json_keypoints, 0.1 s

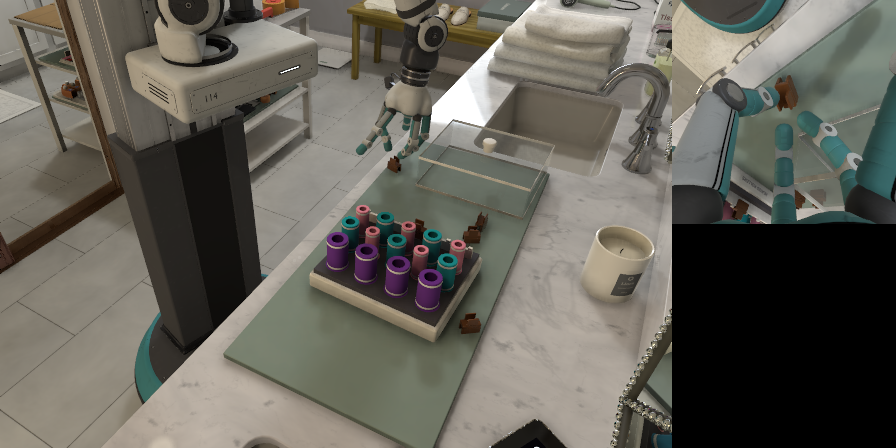R 317 307 65, -1 -22 -98, 97 23 -6, 25, tips 0 -21 147, 113 -37 129, 12 17 147, -12 17 147, -110 -35 132. Base. Camera 970 -501 672, -57 54 -62, 69 73 0
{"arm": {"points": [318.1, 332.6, 181.9, 295.4, 301.3, 66.1, 339.4, 311.7, 63.5], "thumb": [0.0, -20.6, 146.8], "index": [112.7, -36.6, 128.8], "middle": [12.2, 16.8, 146.5], "ring": [-12.1, 16.7, 146.6], "little": [-110.5, -35.5, 131.5]}, "base": [0.0, 0.0, 0.000]}

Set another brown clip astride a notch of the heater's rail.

{"arm": {"points": [318.1, 333.2, 165.4, 294.8, 302.1, 49.6, 339.5, 312.1, 47.0], "thumb": [0.0, -19.6, 146.8], "index": [112.0, -36.3, 129.2], "middle": [12.4, 17.1, 146.7], "ring": [-12.4, 17.0, 146.7], "little": [-113.5, -36.6, 128.3]}, "base": [0.1, 0.0, 0.000]}
